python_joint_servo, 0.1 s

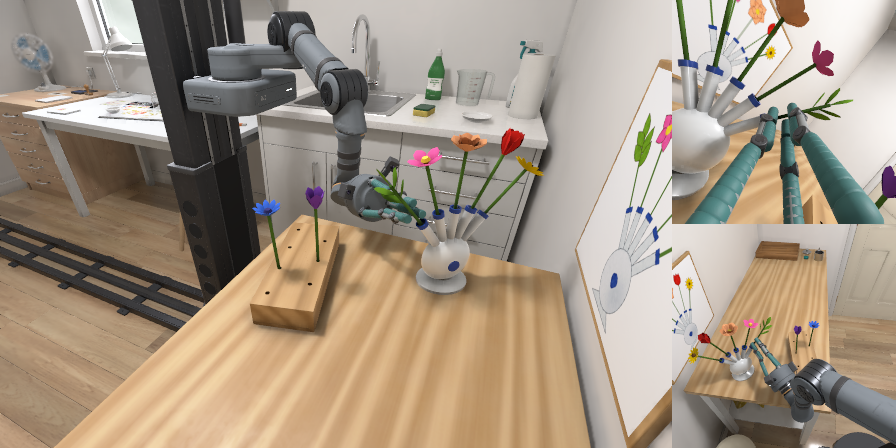R joints -33 68 104 79 134 141 -138, 636 -282 168, 69 -67 29, -29 11 95, 18. Torso joints 843. Base. Camera 733 -818 464, -35 78 -52, 91 41 0
arm.servo_j([-0.571, 1.184, 1.814, 1.376, 2.339, 2.469, -2.401])
arm.gripper.move(0.018)
torso.move(0.843)
base.move(0.000, 0.000, 0.000)

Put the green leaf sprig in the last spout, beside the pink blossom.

arm.servo_j([-0.727, 1.365, 1.824, 1.418, 2.227, 2.581, -2.483])
